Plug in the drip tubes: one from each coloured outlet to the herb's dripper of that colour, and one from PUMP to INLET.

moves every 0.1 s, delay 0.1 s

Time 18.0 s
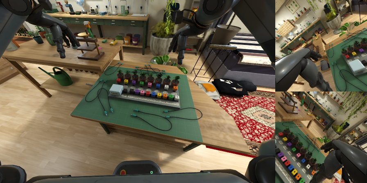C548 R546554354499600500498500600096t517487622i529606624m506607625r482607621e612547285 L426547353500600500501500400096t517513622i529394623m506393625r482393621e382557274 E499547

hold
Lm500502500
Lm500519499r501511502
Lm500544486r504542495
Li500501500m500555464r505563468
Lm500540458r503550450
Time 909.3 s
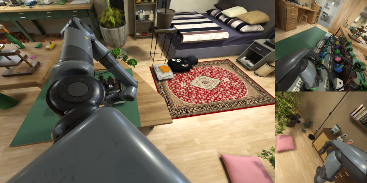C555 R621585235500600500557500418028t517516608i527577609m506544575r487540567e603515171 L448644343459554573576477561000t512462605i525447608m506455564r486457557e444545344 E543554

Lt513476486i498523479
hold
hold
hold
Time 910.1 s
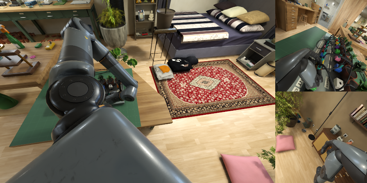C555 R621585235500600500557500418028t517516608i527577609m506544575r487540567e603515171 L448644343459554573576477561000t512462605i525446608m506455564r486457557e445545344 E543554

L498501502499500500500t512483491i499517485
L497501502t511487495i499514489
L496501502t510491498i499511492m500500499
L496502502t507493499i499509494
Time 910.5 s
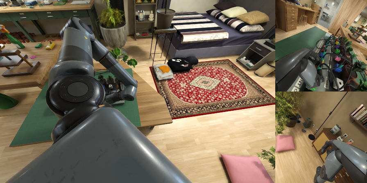C555 R621585235500600500557500418028t517516608i527577609m506544575r487540567e603515172 L447644344459555572576477561000t518462606i524449606m506455563r486457556e444545344 E543554

L498502501t500495498i500503499
L500501500t498499500i500501501
Lt498498500m500500501
Li500502500
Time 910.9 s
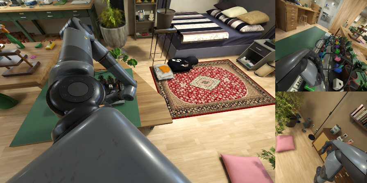C555 R621585235500600500557500418028t517516608i527577609m506544575r487540567e603515171 L447645344458555572576477561000t518461606i524449607m506455562r486457556e444545344 E543554

Lt500496499i500503499
Lt501495498i500504498r500500501
hold
Lt500496499i500502499r500499500
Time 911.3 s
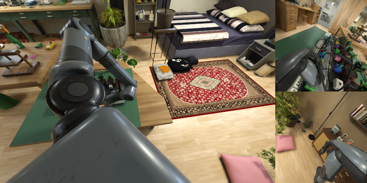C555 R621585235500600500557500418028t517516608i527577609m506544575r487540567e603515171 L447645344458555572576477561000t518461607i524450607m506455563r486457556e444545344 E543554

Lt500499500i500500501m500500501r500500501
Lm500501503r500501502
Li500501500m500501504r500502503
Lt500498499r500501503
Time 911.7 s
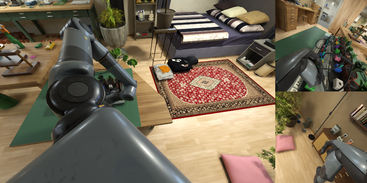C555 R621585235500600500557500418028t517516608i527577609m506544575r487540567e603515171 L447645344458555572576477561000t517461607i524449609m506456566r487458558e444545344 E543554

Lm500500502r500501502
Lt501496498i500503498m500500502
Lt501495497i500504497m500500499r500500499
Lt501495498m500500498r500499498
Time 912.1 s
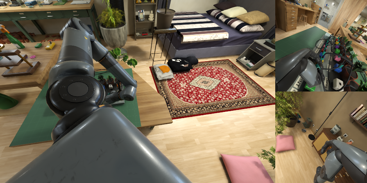C555 R621585235500600500557500418028t517516608i527577609m506544575r487540567e603515171 L447645344458555572576477561000t517460607i524449608m506456568r487459560e444545344 E543554

Lm500500497r500499498
Lr500499498
Lm500499498
hold
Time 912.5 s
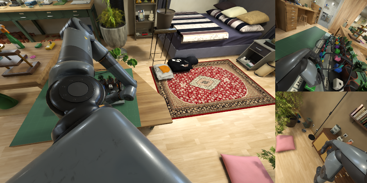C555 R621585235500600500557500418028t517516608i527577609m506544575r487540567e603515171 L447645344459555572576477561000t517460607i524450608m506456565r486457557e444545344 E543554

Lr500500499
hold
hold
L500498500
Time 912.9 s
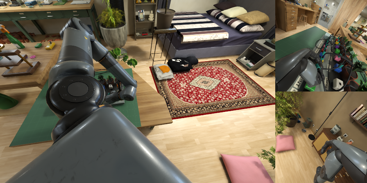C555 R621585235500600500557500418028t517516608i527577609m506544575r487540567e603515171 L447645344459555572576477561000t517460607i524450608m506455564r486457556e444545344 E543554

L500496500
L500494500
L500492500
L500491500
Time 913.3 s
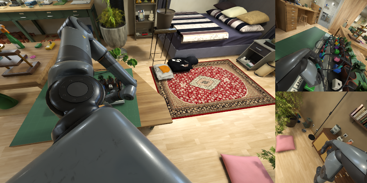C555 R621585235500600500557500418028t517516608i527577609m506544575r487540567e603515171 L447642344459555572576477561000t517460607i524450608m506455564r486457556e442543343 E543554

L501490500
L502489500
L502488500
L503487500
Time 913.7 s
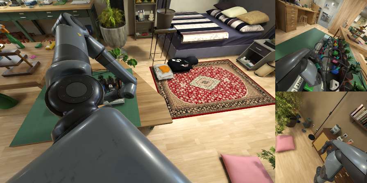C555 R621585235500600500557500418028t517516608i527577609m506544575r487540567e603515171 L447637344459555572576477561000t517460607i524450608m506455564r486457556e439541342 E543554

L504487500
L505488501
L505491501
L503495500
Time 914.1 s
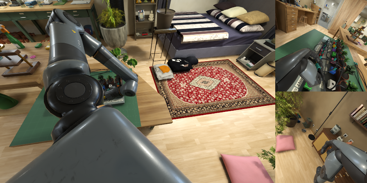C555 R621585235500600500557500418028t517516608i527577609m506544575r487540567e603515171 L449633344459555572576477561000t517460607i524450608m506455564r486457556e438538341 E543554

hold
Li500504498
hold
hold
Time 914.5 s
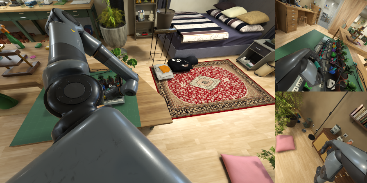C555 R621585235500600500557500418028t517516608i527577609m506544575r487540567e603515171 L450632344459555572576477561000t517460607i524450608m506455564r486457556e438538341 E543554

hold
hold
hold
hold
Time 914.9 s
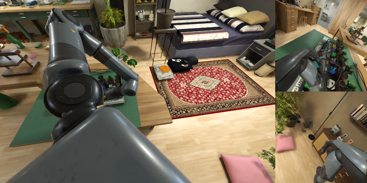C555 R621585235500600500557500418028t517516608i527577609m506544575r487540567e603515171 L450632344459555572576477561000t517460607i524450608m506455564r486457556e438538341 E543554

hold
hold
hold
hold
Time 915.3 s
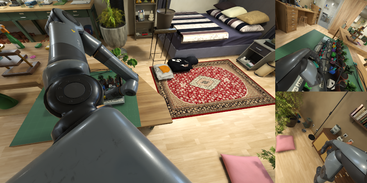C555 R621585235500600500557500418028t517516608i527577609m506544575r487540567e603515171 L450632344459555572576477561000t517460607i524450608m506455564r486457556e438538341 E543554

hold
hold
L505500500495500501500
L510501500490499501500
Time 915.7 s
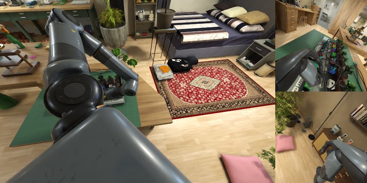C555 R621585235500600500557500418028t517516608i527577609m506544575r487540567e603515171 L450632344458557571576479561000t517460607i524450608m506455564r486457556e438538341 E543554

L514501500486499501500
L516501499483499501500
L518501499482499500500
L518502499482499499500
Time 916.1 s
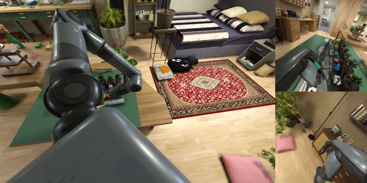C555 R621585235500600500557500418028t517516608i527577609m506544575r487540567e603515171 L457633343456571554575496566000t517460607i524450608m506455564r486457556e441539342 E543554

L518503498482499497500
L518503498482498496500
L518503498482499495500
L518504498483499494500t501499500i500501500
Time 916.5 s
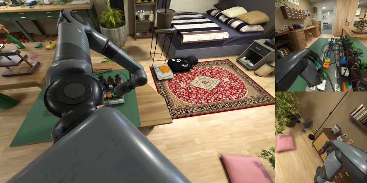C555 R621585235500600500557500418028t517516608i527577609m506544575r487540567e603515171 L465635342459586532574510566000t517460607i524450608m506455564r486457556e444540343 E543554

L518505498483499494500t501498499i500502499m500501502r500501502
L518506498483500493500t501495498i500504498
L519507498484500491500m500500501r500500501e506503502
L519508498484499491500m500500499r500499499e508503503
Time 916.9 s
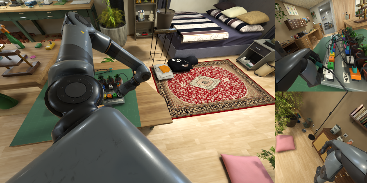C555 R621585235500600500557500418028t517516608i527577609m506544575r487540567e603515171 L474638340469595508575519563000t517459607i524450608m506456565r487458558e447541345 E543554

L519511498484500490500
L520515498485500489500m500500498
L520517498486500489500
L520517498486500488500t501499499i500502499
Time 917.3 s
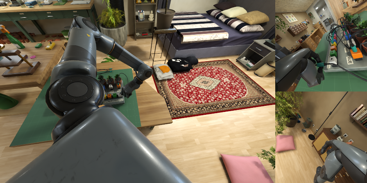C555 R621586235500600500557500418028t517516608i527577609m506544575r487540567e603515171 L483644338483597485578523559000t517459607i524450608m506455563r486457557e451546346 E543554

L520518498487500487500i500501499m500500502r500501501
L520519498488499487500m500500504r500501502
L521519499488499486500t500499499r500501503
L521519499488499486500m500500503
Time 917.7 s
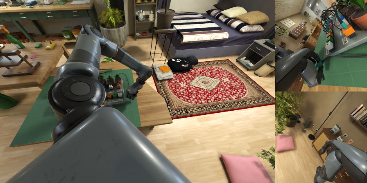C555 R621586235500600500557500418028t517516608i527577609m506544575r487540567e603515171 L493652337502594465581519556000t517460607i524449608m506456567r487458559e454554347 E543554

L518517499491498488500r500500502
L514513499494498490500i500501500r500500501
L508507500497499494500
hold
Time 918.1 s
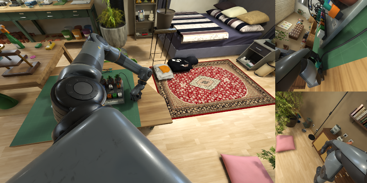C555 R621586235500600500557500418028t517516608i527577609m506544575r487540567e603515171 L500658336516588456582513556000t517460607i524449608m506456568r487459561e456559347 E543554

hold
hold
hold
L500501500t501498500i500502499
L500502500t501503500i500496500m500501502r500501502
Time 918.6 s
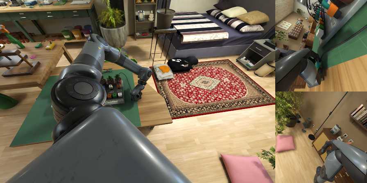C555 R621586235500600500557500418028t517516608i527577609m506544575r487540567e603515171 L500658336516588456582513556000t517460607i524449608m506456568r487459561e456559347 E543554

Lt500512501i501486501m500501505r500501504
Lt500517501i502480501m500500506r500501505
Lt500516501r500500504
Lt500509501
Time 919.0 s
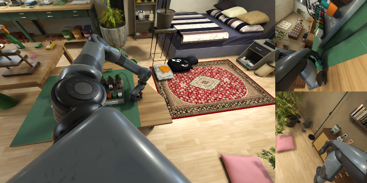C555 R621586235500600500557500418028t517516608i527577609m506544575r487540567e603515171 L500658336516588456582513556016t517476608i526431609m506456574r487460566e456560347 E543554

Lt500504500r500500501
L500501500
Lt501502499
hold
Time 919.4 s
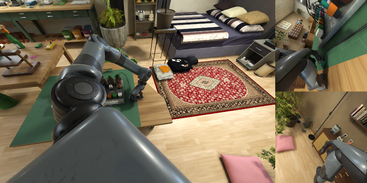C555 R621586235500600500557500418028t517516608i527577609m506544575r487540567e603515171 L500659336516588456582513556021t517479608i526429609m506456575r487460567e456560347 E543554

hold
hold
hold
L500499500
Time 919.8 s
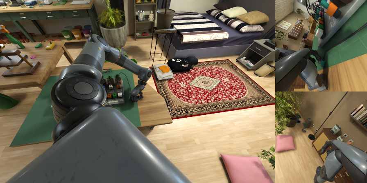C555 R621586235500600500557500418028t517516608i527577609m506544575r487540567e603515171 L500659336516588456582513556021t517480607i526429609m506456575r487460567e456560347 E543554

L500495500
L500489500t500500501
L500484500
L500481500t500499500
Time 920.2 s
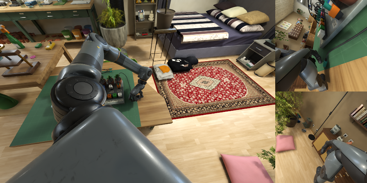C555 R621586235500600500557500418028t517516608i527577609m506544575r487540567e603515171 L500654336516588456582513556022t518480608i526428609m506456575r487460567e454557347 E543554

L500482500
L500484500
L500490500
hold
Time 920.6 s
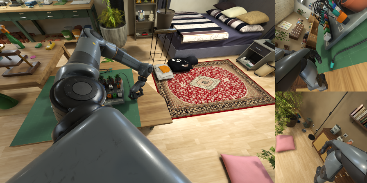C555 R621586235500600500557500418028t517516608i527577609m506544575r487540567e603515171 L500648336516588456582513556021t518479607i526428609m506456575r487460567e452554347 E543554

hold
hold
hold
hold
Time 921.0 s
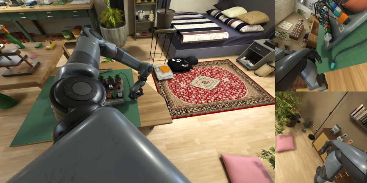C555 R621586235500600500557500418028t517516608i527577609m506544575r487540567e603515171 L500648336516588456582513556021t518479607i526428609m506456575r487460567e452554347 E543554

L499500499
hold
hold
hold
L498498501499496500500t500495500i500506499
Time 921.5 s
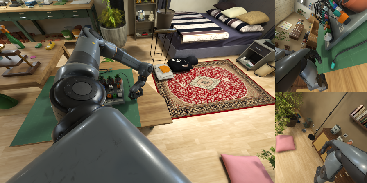C555 R621586235500600500557500418028t517516608i527577609m506544575r487540567e603515171 L500648336516588456582513556021t518479607i526428609m506456575r487460567e452554347 E543554

L497495501498492499500
L495492502497489498500i500505500
L494491502497487498500
L493492503497486498500t500499500i500501500
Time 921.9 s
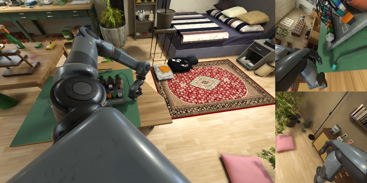C555 R621586235500600500557500418028t517516608i527577609m506544575r487540567e603515171 L498645336523587456574514565013t518475607i526434609m506456575r487460567e446552345 E543554

L493493503497486498500t500498500i500501500
L494494503497486498500t499499500
L494495502497486498500t500498499i500504498m500500499r500500499
L495496502497488498500t500499500i500501500m500500501r500501500
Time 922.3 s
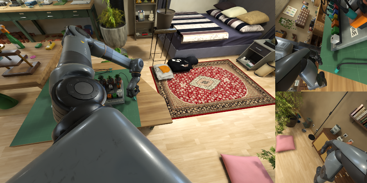C555 R621586235500600500557500418028t517516608i527577609m506544575r487540567e603515171 L496642338535584458559515579011t517473608i526435609m506456575r487460567e438550342 E543554

L496497502498491498500i500499500r500500501
L498498501499495499500i500498501m500500501r500500501
hold
L500500500
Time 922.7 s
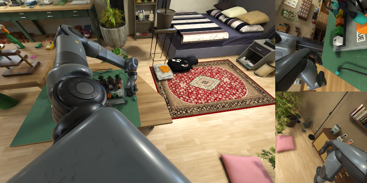C555 R621586235500600500557500418028t517516608i527577609m506544575r487540567e603515171 L495641338541582460550516585010t518472608i526436609m506456575r487460567e436549341 E543554

hold
Le503496501
Le506491502
Le506490502
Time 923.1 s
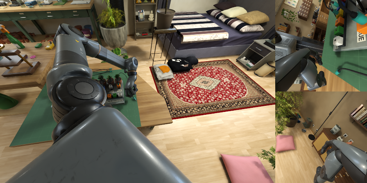C555 R621585235500600500557500418028t517516608i527577609m506544575r487540567e603515171 L495641338541582460550516585010t518472608i526435609m506456575r487460567e437547342 E543554

Le509489503
Le510488503
Le511488503
L500500499e512488503
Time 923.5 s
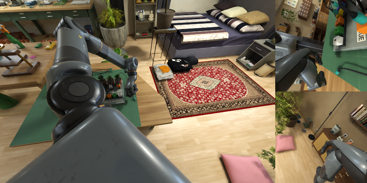C555 R621585235500600500557500418028t517516608i527577609m506544575r487540567e603515171 L495641338541582460550516585010t518472608i526435609m506456575r487460567e441543343 E543554

Le513488503
Le514489503
Le512489502
L500500500
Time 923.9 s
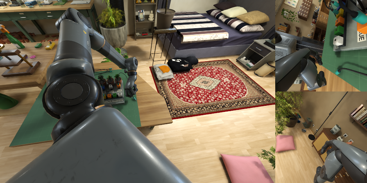C555 R621585235500600500557500418028t517516608i527577609m506544575r487540567e603515171 L495641338541582460550516585010t518472608i526435609m506456575r487460567e447538344 E543554

hold
hold
hold
hold
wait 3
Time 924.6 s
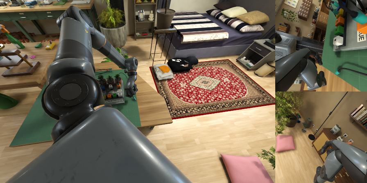C555 R621585235500600500557500418028t517516608i527577609m506544575r487540567e603515171 L495641338541582460550516585010t518472608i526435609m506456575r487460567e447537344 E543554

L501504501505504504500
L502508502510508508500e507500502
L504510502512510510500e507505503
L503512502511509510500e506508503
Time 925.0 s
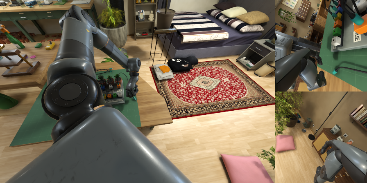C555 R621585235500600500557500418028t517516608i527577609m506544575r487540567e603515171 L495644339529590467557512581010t518472608i526435609m506456575r487460567e449538345 E543554

L502520502507506506500e507515504
L500527501e505522504
L499526500e503522503
L500520500e498518501
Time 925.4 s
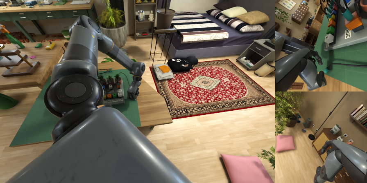C555 R621585235500600500557500418028t517516608i527577609m506544575r487540567e603515171 L495654339522593471561510579010t518472608i526435609m506456575r487460567e452546346 E543554

L500514500501500500500e497514500
L500509500e498510500
L500505500
hold
